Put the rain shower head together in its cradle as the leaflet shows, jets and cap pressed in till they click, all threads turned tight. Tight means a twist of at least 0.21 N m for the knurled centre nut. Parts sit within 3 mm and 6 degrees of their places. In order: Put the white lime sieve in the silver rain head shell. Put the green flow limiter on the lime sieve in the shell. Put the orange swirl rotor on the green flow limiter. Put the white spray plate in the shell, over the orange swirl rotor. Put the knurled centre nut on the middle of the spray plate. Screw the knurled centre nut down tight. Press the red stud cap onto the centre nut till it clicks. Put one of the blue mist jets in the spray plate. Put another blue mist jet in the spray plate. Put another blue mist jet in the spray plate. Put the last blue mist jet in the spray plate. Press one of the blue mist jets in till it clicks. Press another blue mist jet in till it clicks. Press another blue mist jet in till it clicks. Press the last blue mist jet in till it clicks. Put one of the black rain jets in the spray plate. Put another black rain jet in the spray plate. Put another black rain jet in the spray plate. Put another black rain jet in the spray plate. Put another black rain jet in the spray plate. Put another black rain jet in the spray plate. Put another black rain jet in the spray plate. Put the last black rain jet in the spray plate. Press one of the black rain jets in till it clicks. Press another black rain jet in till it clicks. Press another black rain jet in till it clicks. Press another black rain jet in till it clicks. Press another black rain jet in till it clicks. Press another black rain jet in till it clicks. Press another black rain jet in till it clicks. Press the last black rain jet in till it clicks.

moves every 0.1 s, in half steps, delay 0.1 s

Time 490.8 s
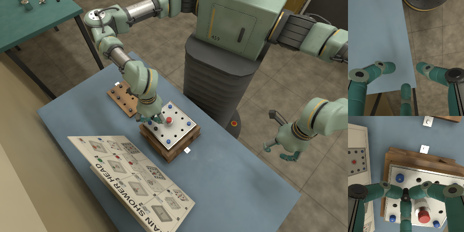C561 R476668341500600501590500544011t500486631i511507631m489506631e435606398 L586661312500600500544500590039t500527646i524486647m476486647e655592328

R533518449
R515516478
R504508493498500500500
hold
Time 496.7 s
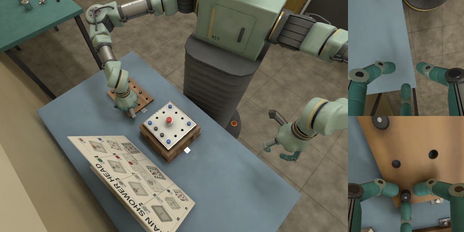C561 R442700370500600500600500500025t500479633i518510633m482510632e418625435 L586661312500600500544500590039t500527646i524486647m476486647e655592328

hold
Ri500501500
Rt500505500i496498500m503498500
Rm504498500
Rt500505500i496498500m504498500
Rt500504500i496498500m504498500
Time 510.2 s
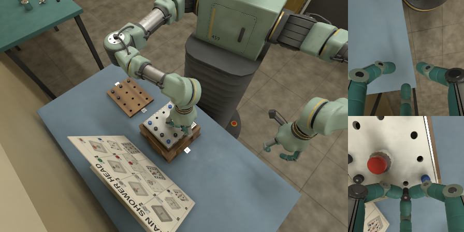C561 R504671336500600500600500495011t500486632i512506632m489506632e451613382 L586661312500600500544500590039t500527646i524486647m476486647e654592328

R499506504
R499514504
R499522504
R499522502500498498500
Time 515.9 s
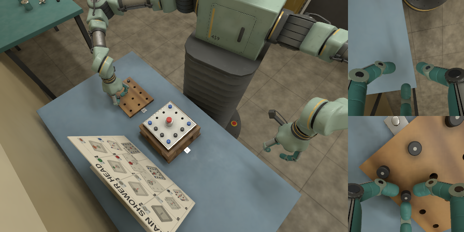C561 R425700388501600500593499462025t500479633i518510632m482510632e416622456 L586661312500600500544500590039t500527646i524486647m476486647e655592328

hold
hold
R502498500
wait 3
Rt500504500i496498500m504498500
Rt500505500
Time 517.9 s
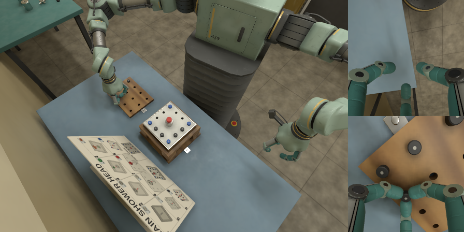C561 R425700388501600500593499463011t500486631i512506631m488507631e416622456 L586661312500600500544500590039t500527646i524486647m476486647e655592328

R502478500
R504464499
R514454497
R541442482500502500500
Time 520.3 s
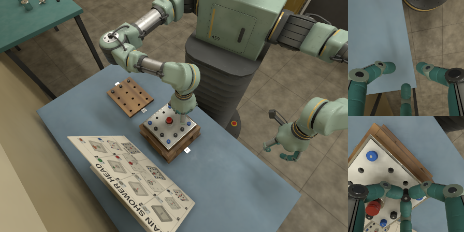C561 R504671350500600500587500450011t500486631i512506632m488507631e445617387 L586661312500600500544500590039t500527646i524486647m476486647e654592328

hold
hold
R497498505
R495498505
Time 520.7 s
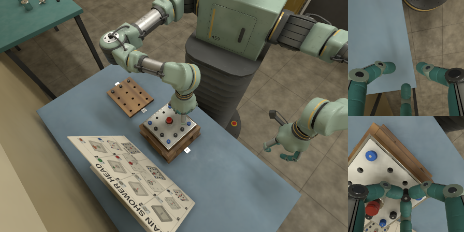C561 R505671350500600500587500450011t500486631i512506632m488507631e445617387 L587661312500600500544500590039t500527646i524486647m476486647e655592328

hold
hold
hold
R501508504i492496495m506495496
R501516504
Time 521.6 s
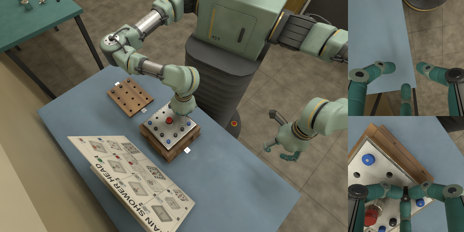C561 R504675350500600500586500449011t500486631i511506631m487506631e445619388 L586661312500600500544500590039t500527646i524486647m476486647e655592328

R500510502500536500500
R499510502500540500500
R499508502500542500500
R499508504500540500500
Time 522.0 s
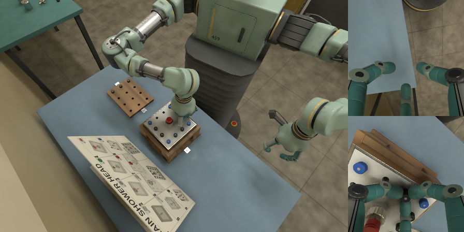C561 R504677350500600500574500433011t500486631i511506631m487506632e445623388 L586661312500600500544500590039t500527646i524486647m476486647e655592328

R499504504500528500500
hold
hold
hold
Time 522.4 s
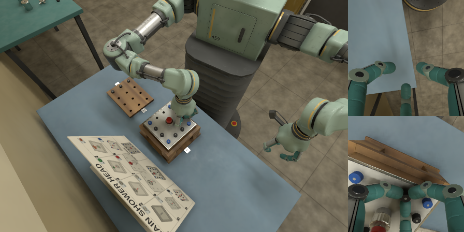C561 R504678350500600500563500422011t500486631i511506631m487506631e445625388 L586661312500600500544500590039t500527646i524486647m476486647e655592328

Rt500504498i495497497m506497497
Rt500501499i498499499m502499499
Rt500499500i501500500m499500500
Rt500498500i502501500m498501500
Rt500497500i503501500m497501500
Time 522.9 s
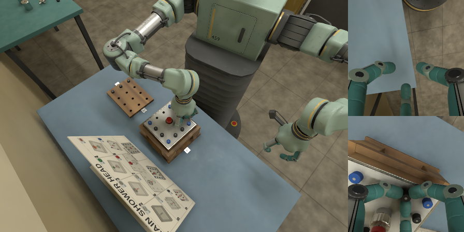C561 R504678350500600500563500422013t500486632i512507632m487507632e445625388 L586661312500600500544500590039t500527646i524486647m476486647e655592328

Rt500496500i503502500m497502500
R500498502t500495500i504503500m496503500
Ri504502500m498502500
Rt500498501
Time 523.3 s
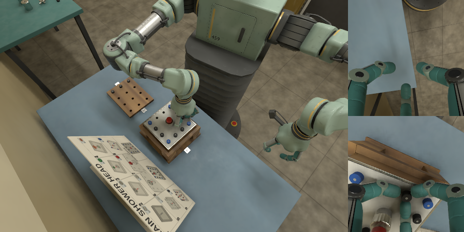C561 R504678350500600500563500422021t500481632i515509632m483509632e445625388 L586661312500600500544500590039t500527646i524486647m476486647e655592328

Ri502501501
R499494502
R499478504
R494456508m500501500
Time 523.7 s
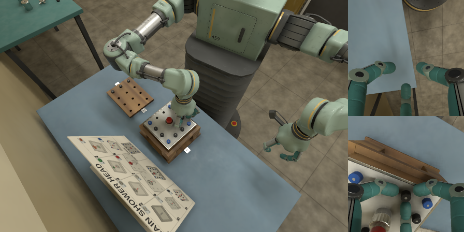C561 R504678350500600500563500422025t500479633i518510633m482510632e445625388 L586661312500600500544500590039t500527646i524486647m476486647e655592328

R473432527500498500500
R446422551500494500500
R414438581500490500500
R390464603500486500500
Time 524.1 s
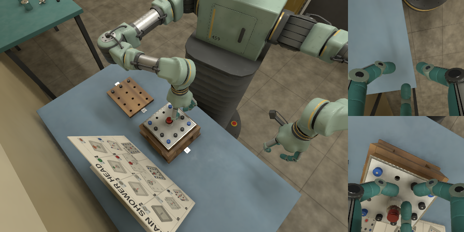C561 R499667355500600500564500424026t500479633i518511633m482511632e442619390 L587661312500600500544500590039t500527646i524486647m476486647e655592328

R375494617500484500500
R372514620500484500500
R374530621502484500500
R376542619502484501500
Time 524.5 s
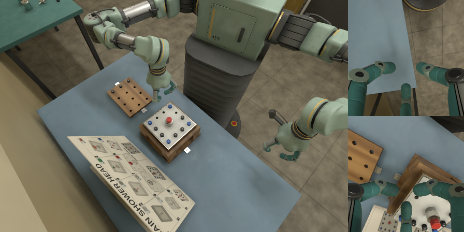C561 R481666371500600499570499429026t500479633i518511633m482511632e425616413 L586661312500600500544500590039t500527646i524486647m476486647e655592328

R377548617500484502500
R379554614500484502500
R381562614500484502500
R382568611500484502500
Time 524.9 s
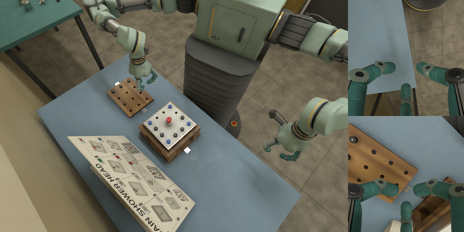C561 R458675392500600499577499437026t500479633i518511633m482511632e416618445 L586661312500600500544500590039t500527646i524486647m476486647e655592328

R387574606500486500500
R397578598500488500500
R420578578500490502500
R445572554500492502500
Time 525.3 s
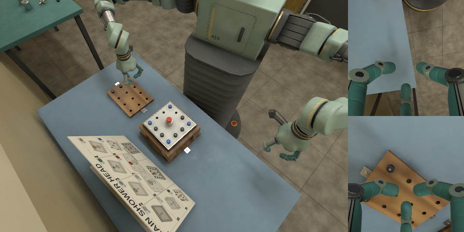C561 R441686408501600500582499442026t500479633i518511633m482511632e418618474 L586661312500600500544500590039t500527646i524486647m476486647e655592328

R470562530
R487550513
R499530504
hold
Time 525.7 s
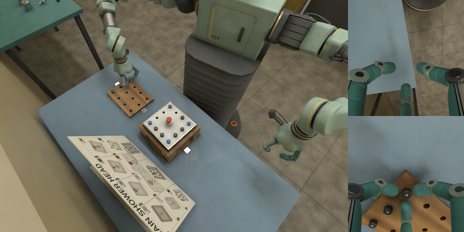C561 R434699415501600500584500445026t500479633i518511633m482511632e420619482 L586661312500600500544500590039t500527646i524486647m476486647e654592328

hold
R502498501
hold
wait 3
R502498500
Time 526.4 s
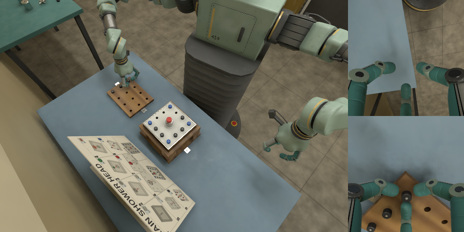C561 R434700415500600500584500445026t500479633i518511633m482511632e420620481 L586661312500600500544500590039t500527646i524486647m476486647e654592328

hold
hold
R502498500
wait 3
Rt500505500i496497500m504497500
hold
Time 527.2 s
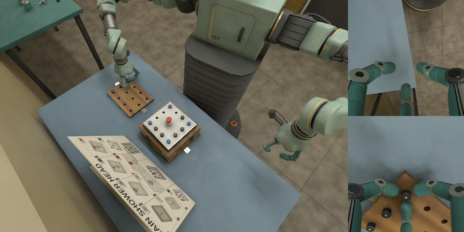C561 R434700415500600500584500445025t500479633i518510633m482511632e420620481 L586661312500600500544500590039t500527646i524486647m476486647e654592328

Rt500505500i495497500
Rt500504500i495498500m504498500
Rt500504500i495498500m504498500
Rt500504500i495498500m504498500
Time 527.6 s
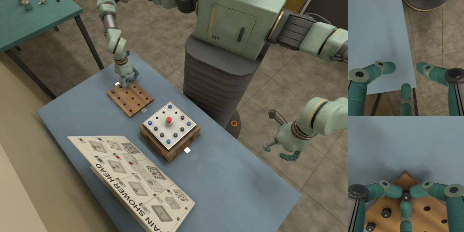C561 R434700415500600500584500445014t500486633i513507633m487508633e420620481 L586661312500600500544500590039t500527646i524486647m476486647e654592328

Rt500501499i498499498m502499498
Rt500503497i494497495m505497495
Rt500505495i491495493m509495493
hold
Rm508496495
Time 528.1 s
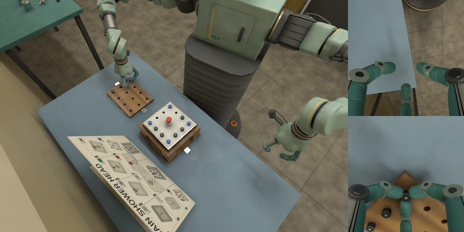C561 R434700415500600500584500445011t500487632i512507632m488507632e420620481 L586661312500600500544500590039t500527646i524486647m476486647e654592328

hold
R500492502
R500484502
R504472499
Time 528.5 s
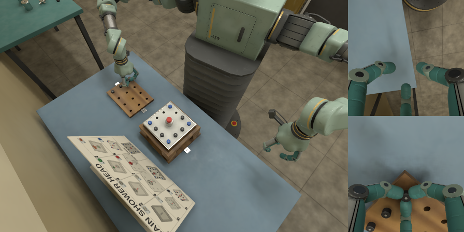C561 R434700415500600500584500445011t500487631i511506632m488507632e420620481 L586661312500600500544500590039t500527646i524486647m476486647e654592328

R509458494
R530446477e491486469
R558438450e483494434
R588434420
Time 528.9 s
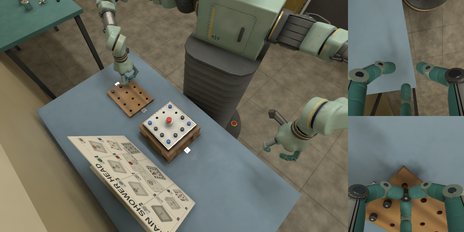C561 R435694413500600500584500445011t500487631i511506632m488507632e420618480 L586661312500600500544500590039t500527646i524486647m476486647e654592328

R608432401
R621434392
R626436389
R628438388
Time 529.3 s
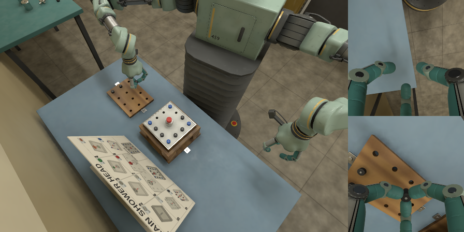C561 R451683398500600500584500445011t500487631i511506632m488507631e416619459 L586661312500600500544500590039t500527646i524486647m476486647e654592328

R630442386
R630446386
R631452383e571484309
R626460389e580484330
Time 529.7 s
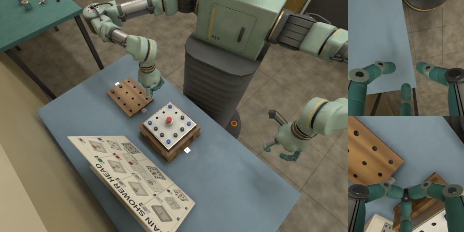C561 R473674379500600500584500445011t500487631i511506632m488507631e420619425 L586661312500600500544500590039t500527646i524486647m476486647e654592328

R618472397e583484353
R596488418e577498388
R567508443e555510428
R538514469
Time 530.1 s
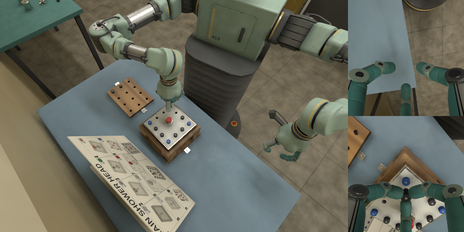C561 R491669362499600500584501445011t500487631i511506632m488507631e434616399 L586661312500600500544500590039t500527646i524486647m476486647e655592328

R516514488
hold
R500500502
hold
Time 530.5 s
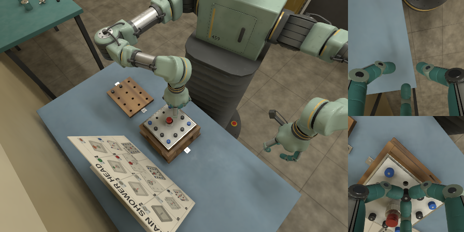C561 R498671356500600500584500445011t500487631i511506632m488507631e439618394 L586661312500600500544500590039t500527646i524486647m476486647e654592328

hold
R499506502
R499516504500500498500
R499522504
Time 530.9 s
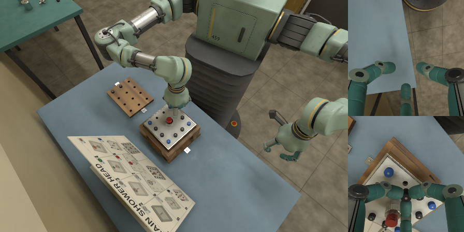C561 R498671356500600500584500445011t500487631i511506632m488507631e439619393 L587661312500600500544500590039t500527646i524486647m476486647e655592328

R499522504500498498500
R499518504500486500500
R499514502500474500500
R499510502498464500500
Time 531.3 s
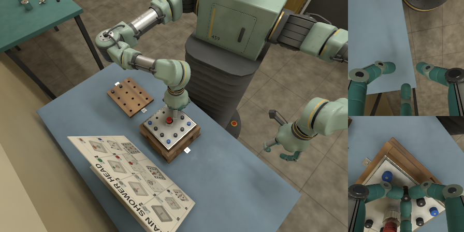C561 R498675356501600500584499446011t500487631i511506632m488507631e438621394 L586661312500600500544500590039t500527646i524486647m476486647e655592328

R499508502498460500500
R499508502498458500500
R500508502500460500500
R500506502500472500500
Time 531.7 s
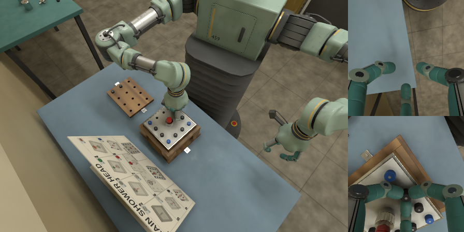C561 R498677356500600499594500467011t500487631i511506632m488507631e438621394 L586661312500600500544500590039t500527646i524486647m476486647e655592328

hold
hold
hold
hold
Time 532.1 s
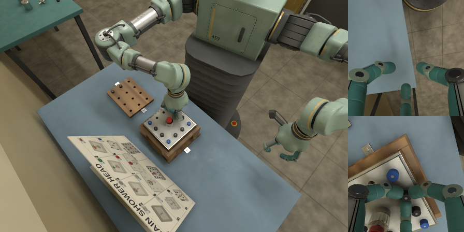C561 R498678356500600500598500479011t500487631i512506632m488507631e438620394 L586661312500600500544500590039t500527646i524486647m476486647e655592328

hold
R499498504
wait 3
Rt500502499i496498497m504498498
Rt500501500i499500500m501500500
Rt500498500i501501500m499501500
Rt500497500i502501500m498501500
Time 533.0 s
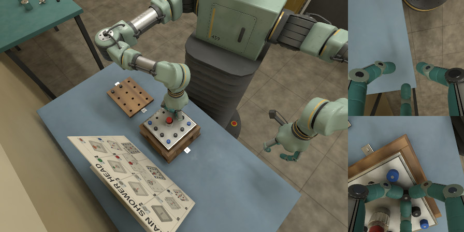C561 R498678357500600500598500478012t500486632i512507632m487507632e438620394 L586661312500600500544500590039t500527646i524486647m476486647e655592328

Rt500496499i503502499m497502499
Rt500495500i505503500m495503500
Rm496502500
Rt500497501
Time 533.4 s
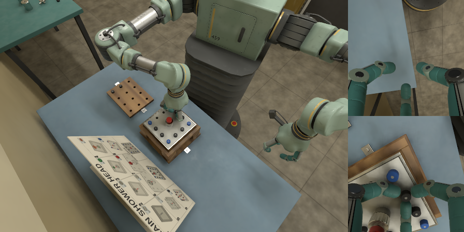C561 R498678357500600500598500478019t500482631i515508632m484509632e438620395 L586661312500600500544500590039t500527646i524486647m476486647e655592328

R499496504500498500500m499501501
hold
R499486504
R497468505
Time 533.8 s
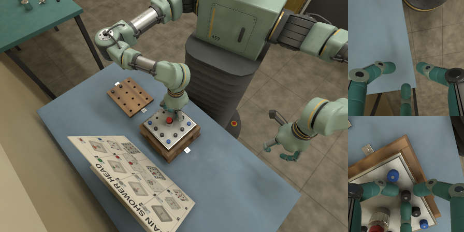C561 R498678357500600500598500479026t500479632i518510632m482510632e438620395 L586661312500600500544500590039t500527646i524486647m476486647e655592328

R475454518500496500500
R442454542500488500500
R403470568500480500500
R374494587500474500500
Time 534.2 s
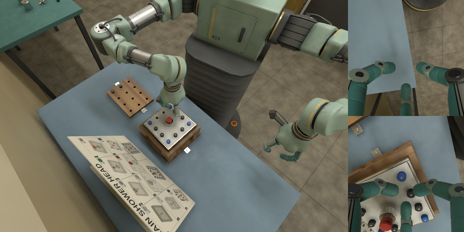C561 R492672360500600500599500483026t500479632i518510632m482511633e435616398 L587661312500600500544500590039t500527646i524486647m476486647e655592328

R362516596500472500500
R359532600500472500500
R360540598500472500500
R362546598500472502500
